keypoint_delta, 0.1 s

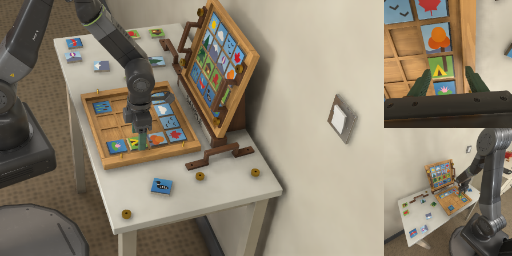R -67 1148 1209, 0 100 0, 32 0 -95, 66. Base. Camera 2019, 5 67 74, 100 -8 0

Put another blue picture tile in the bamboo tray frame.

R518495464507499507492499494 B500500500
